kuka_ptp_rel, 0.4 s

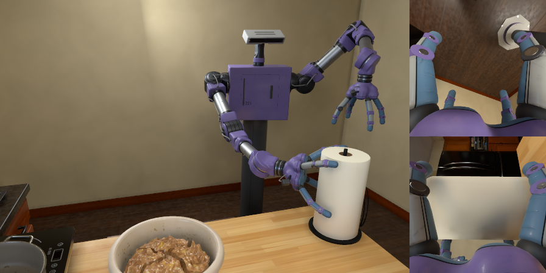R joints 52 -15 39 -115 55 -57, 873 152 191, 52 85 1, -60 37 -71, 195, tips 0 -124 171, 123 0 171, 0 123 171, -123 0 171. L joints -1 137 118 156 -81 133, 444 406 283, 0 0 -100, 0 -100 0, 195, tips 0 110 179, 110 0 179, 0 -110 179, -110 0 179. Camera 1823 -281 654, -95 -2 -31, -2 100 0

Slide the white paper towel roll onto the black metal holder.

R: PTP_REL {A1 -3.81, A2 0.84, A3 6.57, A4 -3.68, A5 2.25, A6 3.40}
